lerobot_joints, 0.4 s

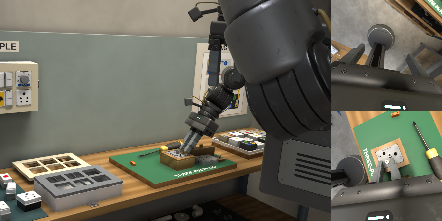R joints 87 59 -106 93 -41 14 63, 571 -343 935, 26 51 -82, 89 -45 0, 18. L joints 147 -4 -101 114 -47 45 -140, 313 -48 1228, 0 0 -100, 0 -100 0, 110. Torso joints 785. Camera -69 762 1344, 54 -81 -22, -82 -56 7
{"right_j1.pos": 86.9, "right_j2.pos": 59.3, "right_j3.pos": -106.2, "right_j4.pos": 93.0, "right_j5.pos": -40.8, "right_j6.pos": 14.0, "right_j7.pos": 63.3, "right_grip.pos": 16, "left_j1.pos": 147.0, "left_j2.pos": -4.0, "left_j3.pos": -100.8, "left_j4.pos": 113.7, "left_j5.pos": -47.3, "left_j6.pos": 44.6, "left_j7.pos": -140.0, "left_grip.pos": 100, "t1.pos": 784.6}

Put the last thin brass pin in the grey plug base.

{"right_j1.pos": 91.8, "right_j2.pos": 55.8, "right_j3.pos": -107.6, "right_j4.pos": 90.6, "right_j5.pos": -50.1, "right_j6.pos": 13.3, "right_j7.pos": 66.1, "right_grip.pos": 22, "left_j1.pos": 146.9, "left_j2.pos": -3.8, "left_j3.pos": -100.9, "left_j4.pos": 113.8, "left_j5.pos": -47.3, "left_j6.pos": 44.5, "left_j7.pos": -140.0, "left_grip.pos": 100, "t1.pos": 784.6}
